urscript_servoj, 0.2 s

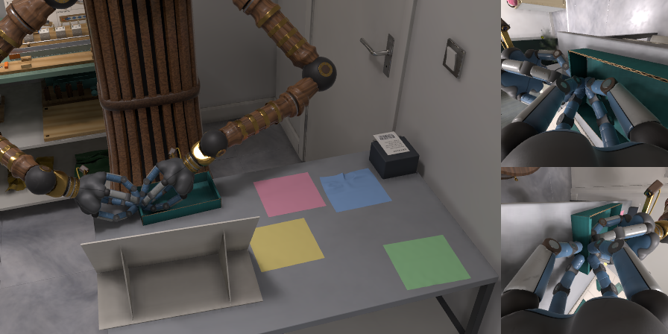R joints 84 57 -120 108 108 -52 -37, 478 -144 36, -2 85 -53, 69 40 60, 21, tips 0 -19 179, 20 2 178, 1 21 178, -16 3 177. L joints 52 54 -119 112 68 -32 16, 475 -108 24, 2 -79 -61, -72 41 -56, 0, tips 0 11 180, 7 1 179, -2 -8 179, -10 2 179. Torso joints 349. Base. Camera 1927 -186 1296, -75 21 -62, 28 96 -1
servoj([1.4735, 0.9993, -2.0910, 1.8917, 1.8809, -0.9124, -0.6465]) # right
rq_move(228) # right
set_thumb([0.000, -0.019, 0.179]) # right
set_index([0.020, 0.002, 0.178]) # right
set_middle([0.001, 0.021, 0.178]) # right
set_ring([-0.016, 0.003, 0.177]) # right
servoj([0.9053, 0.9429, -2.0838, 1.9543, 1.1878, -0.5626, 0.2834]) # left
rq_move(255) # left
set_thumb([0.000, 0.011, 0.180]) # left
set_index([0.007, 0.001, 0.179]) # left
set_middle([-0.002, -0.008, 0.179]) # left
set_ring([-0.010, 0.002, 0.179]) # left
set_torso([0.349])
set_base([0.000, 0.000, 0.0000])

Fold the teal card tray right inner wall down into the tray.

servoj([1.4478, 0.9953, -2.1037, 1.8882, 1.8494, -0.8939, -0.6206]) # right
rq_move(248) # right
set_index([0.014, -0.005, 0.177]) # right
set_middle([-0.005, 0.015, 0.177]) # right
set_ring([-0.016, 0.005, 0.178]) # right
servoj([0.8946, 0.9283, -2.0776, 1.9439, 1.1811, -0.5566, 0.2882]) # left
set_thumb([0.000, -0.020, 0.159]) # left
set_index([-0.031, 0.000, 0.148]) # left
set_middle([0.000, 0.032, 0.148]) # left
set_ring([0.029, 0.000, 0.149]) # left
set_torso([0.347])
